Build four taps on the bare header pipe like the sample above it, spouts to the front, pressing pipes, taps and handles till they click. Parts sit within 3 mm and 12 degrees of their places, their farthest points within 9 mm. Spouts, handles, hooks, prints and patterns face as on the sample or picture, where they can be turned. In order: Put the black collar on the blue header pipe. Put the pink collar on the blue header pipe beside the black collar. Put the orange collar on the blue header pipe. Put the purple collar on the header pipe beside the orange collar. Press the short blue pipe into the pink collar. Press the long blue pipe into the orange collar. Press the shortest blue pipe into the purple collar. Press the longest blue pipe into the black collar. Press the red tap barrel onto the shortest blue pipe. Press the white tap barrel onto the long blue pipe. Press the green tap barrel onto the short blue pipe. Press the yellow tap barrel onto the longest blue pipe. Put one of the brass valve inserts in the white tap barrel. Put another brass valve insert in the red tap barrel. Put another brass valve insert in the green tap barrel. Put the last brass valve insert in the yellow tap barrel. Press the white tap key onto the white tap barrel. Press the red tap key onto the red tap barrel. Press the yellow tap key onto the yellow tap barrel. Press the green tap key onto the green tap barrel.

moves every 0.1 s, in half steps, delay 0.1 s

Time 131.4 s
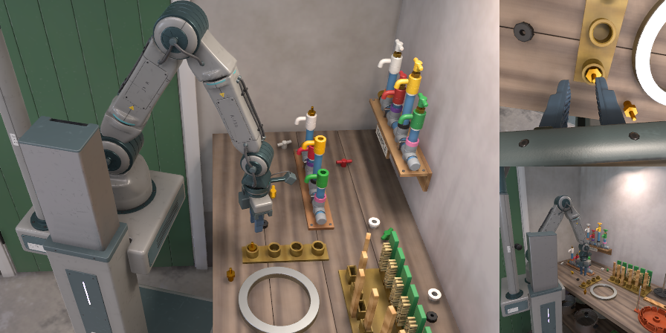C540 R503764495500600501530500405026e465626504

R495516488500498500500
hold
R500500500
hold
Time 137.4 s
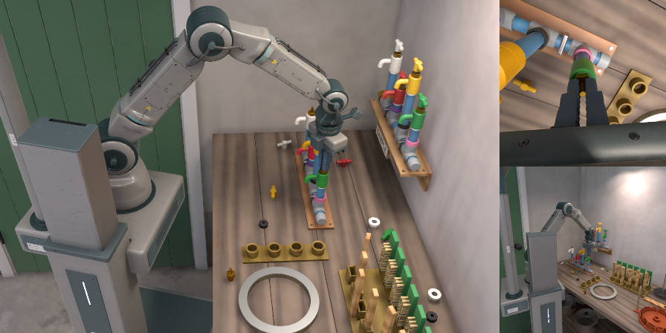C540 R551741533501600500553500415006e477635521

R498500500500500502514
hold
hold
hold
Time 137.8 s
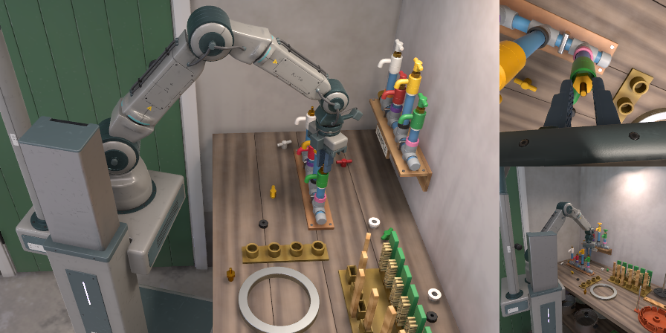C540 R550741533500600500553500415020e477635521

R500498500
R500486500
R500474500
R490470491
R477476479
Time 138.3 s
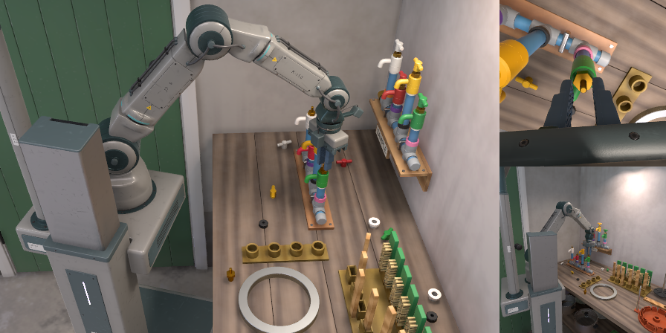C540 R550738533500600500553500415020e475633521

R458494460
R441514445500500500506
R431530434
R430538432
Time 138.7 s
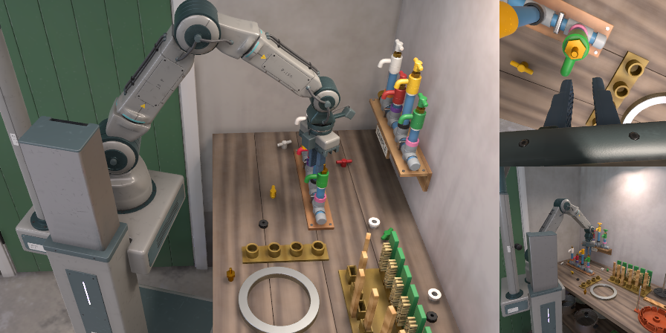C540 R540738523500600500553500415026e468628516

R432544432
R434548432
R434548432
R434548432
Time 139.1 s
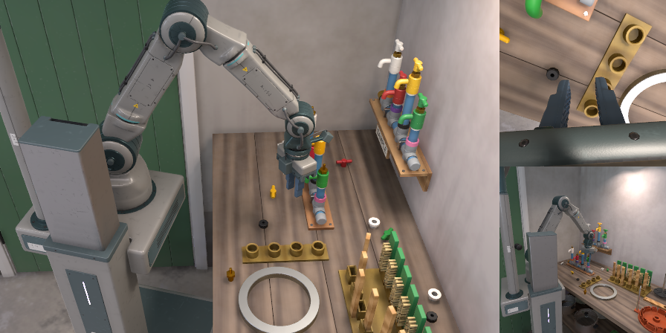C540 R525747509500600500553500415026e464625511

R432546432500498500500
R432544432
R430540430
R430538428
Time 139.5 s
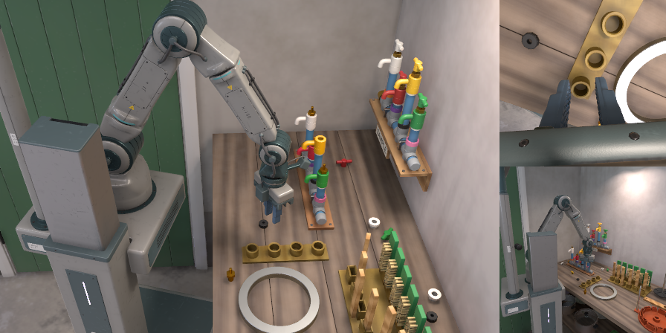C540 R512756496500600501554500416026e463625505

R430534428498498502500
R430532428
R432532430
R439532437500500500500
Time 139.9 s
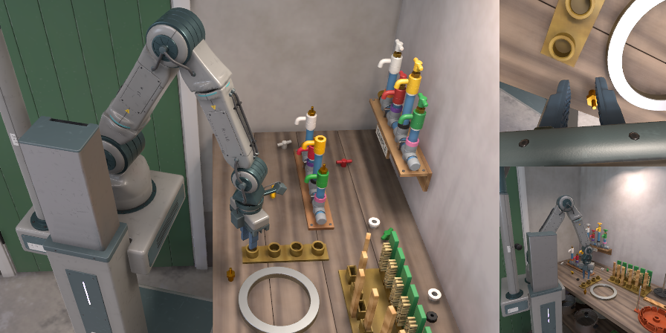C540 R497764481500600500554500416026e461626496

R456526456
R473520475
R489512489
R496504496
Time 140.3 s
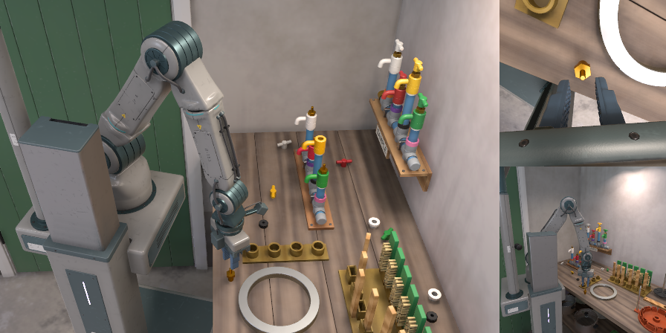C540 R487770471500600500554500416026e461628486

hold
hold
R504512504
R506526506
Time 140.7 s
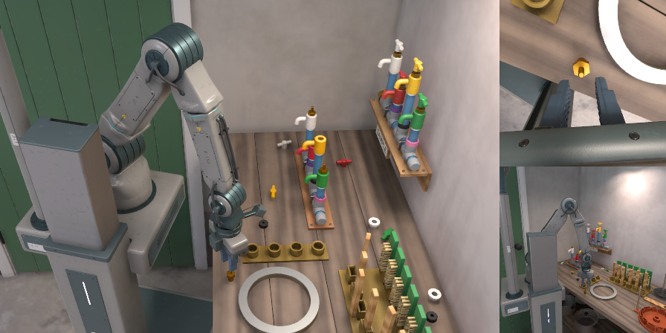C540 R486770471500600500554500416026e461628486

R506534506
R502534502
R500526500
R500516500
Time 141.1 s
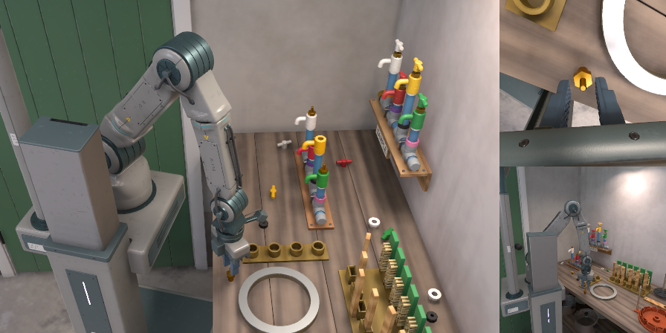C540 R487777472500600500554500416026e468634483

R500508500
hold
hold
R500500500500500500474
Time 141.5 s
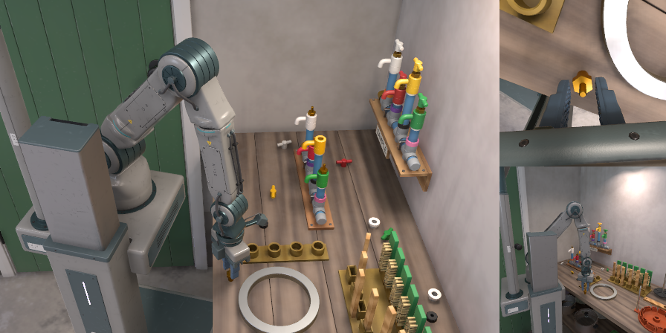C540 R487779471500600500554500416026e469635483

hold
hold
hold
hold
hold
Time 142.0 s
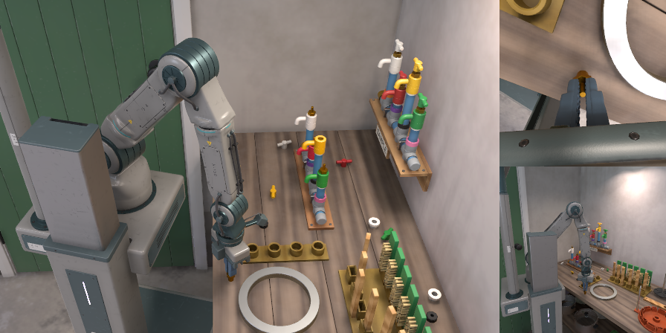C540 R487779471500600500554500416006e469635483

R500486502
R504470508
R520452529
R537444550
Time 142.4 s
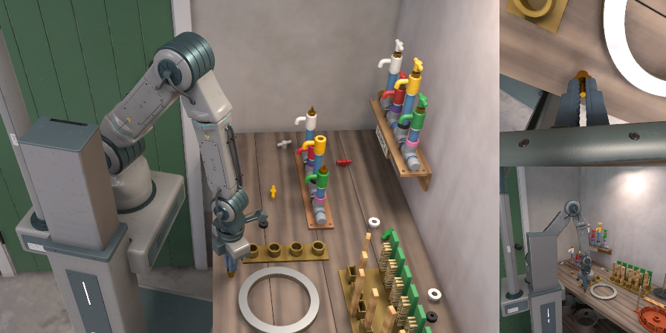C540 R488774473500600500554500416006e467632484

R551442565
R554446573500502500500
R556446575500510500500e479480555
R556446575500516500500e479482549
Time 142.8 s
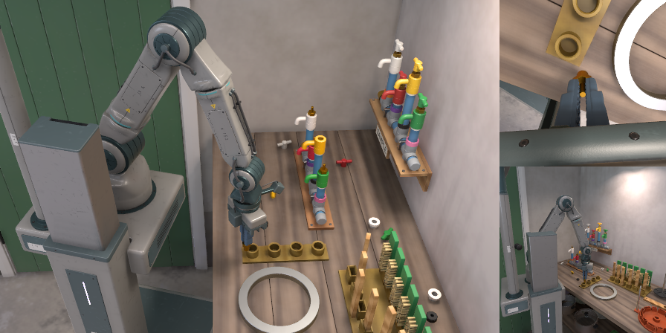C540 R499762487500600500553500415006e462626499

R556446573502522498500
R556444573502524498500
R556442573500526500500
R554442571500526500500
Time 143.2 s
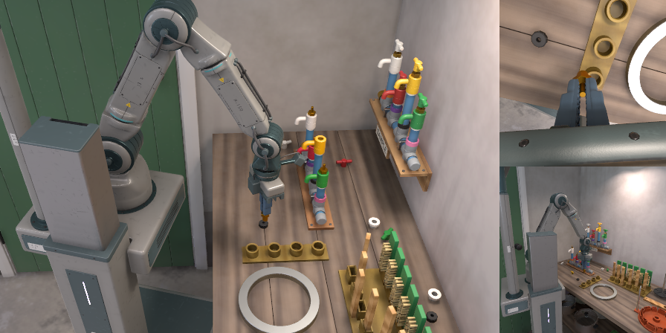C540 R511750502500600500539500408006e458622509

R554442571500526500500
R554440571502526500500
R556442573502526500500
R556446573500526500500
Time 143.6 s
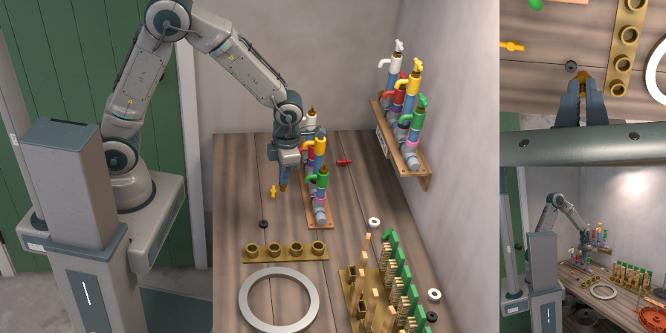C540 R523738518500600500520500402006e456621516

R556448575500524500500
R556450575500520498500
R556452577500514498500
R556454577
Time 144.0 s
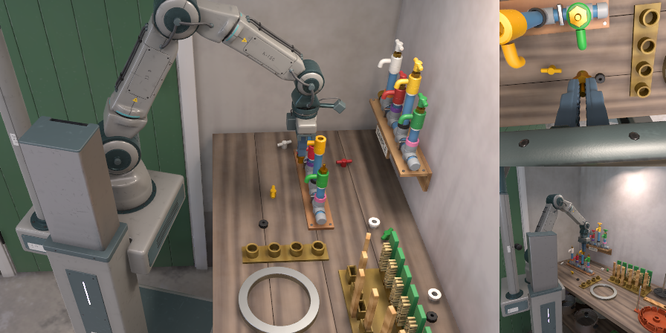C540 R535726534500600500503500400006e459623523

R556460577502502500500
R552466571
R539480554
R524492533
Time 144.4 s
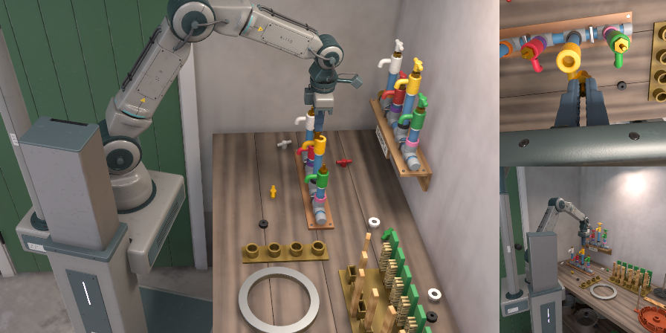C540 R548718550500600500502500400006e468629531

R511498515
hold
hold
hold
R500510500500502500500
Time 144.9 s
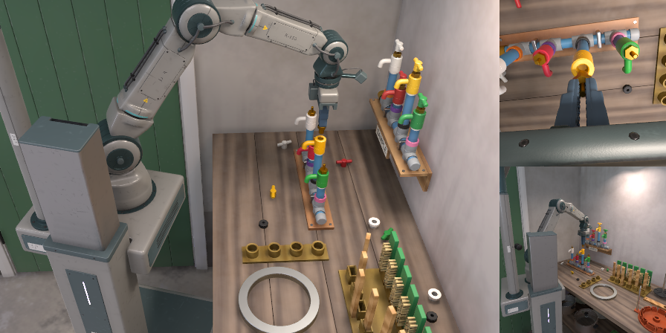C540 R549718552500600500502500400006e469630532

R500520500
R500524500
R500522500
R500522500
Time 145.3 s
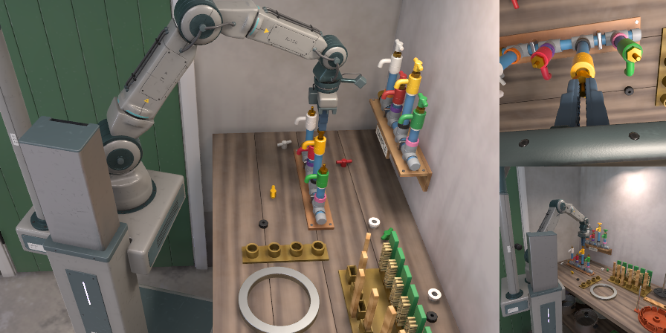C540 R549722552500600500501500400006e470631532

R500522500
R500522500
R500526500
R500530500
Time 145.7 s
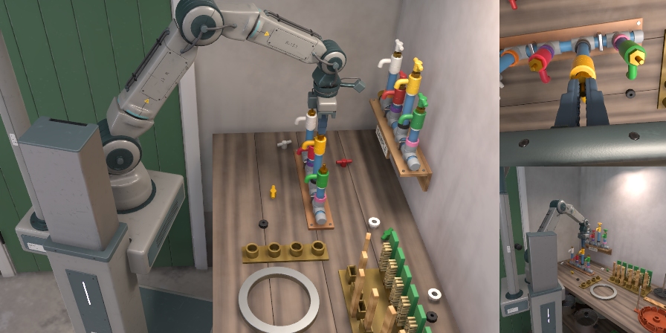C540 R549725552500600501501501400006e471632532

R500532500
R500534500
R500538500
R500540500
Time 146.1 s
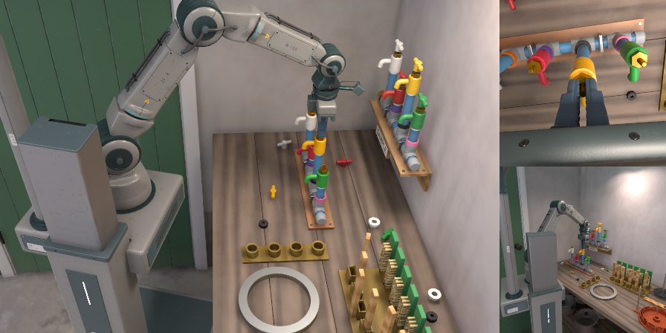C540 R549727552501600501501501400006e472633533

hold
hold
R498520500
R498504500e502500494
R498500500e502500494
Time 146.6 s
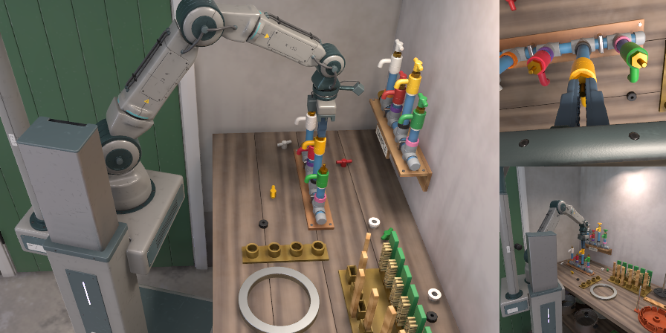C540 R549727552501600501501501400006e471632533

R498500500500500502514e504502496
hold
hold
hold
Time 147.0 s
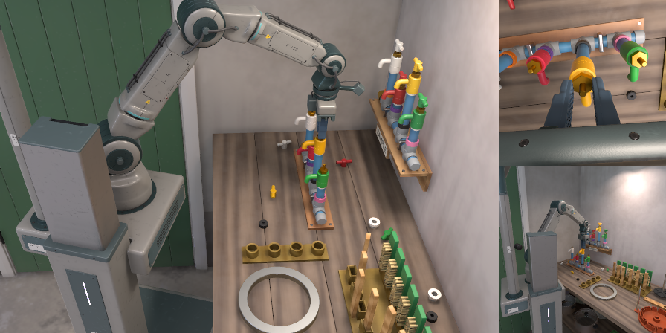C540 R549727552500600500501500400020e471633532

R500498500
R500486500
R500472502
R495464512
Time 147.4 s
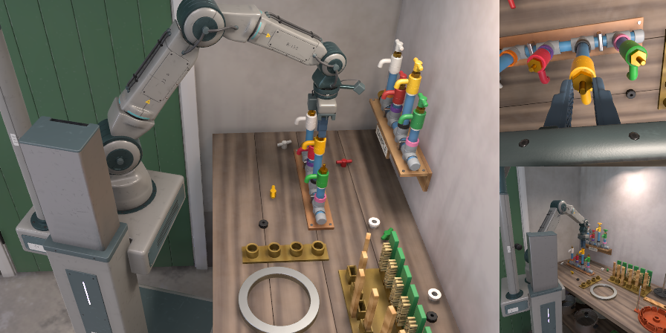C540 R549724553500600500501500400020e471632531

R490466528
R481482557
R472502581500500500516
R465522592
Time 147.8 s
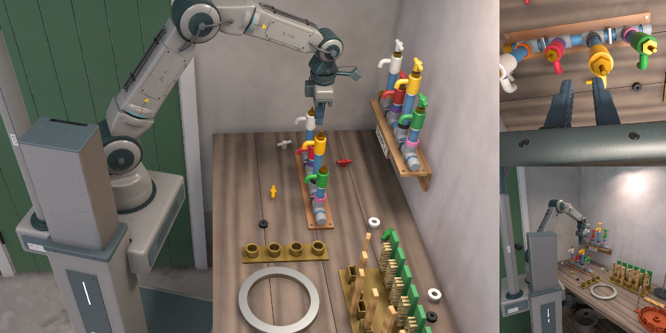C540 R546720561500600500501500400020e468631533

R461534594
R461542592500496500500
R463546590500492500500
R465544592500490500500
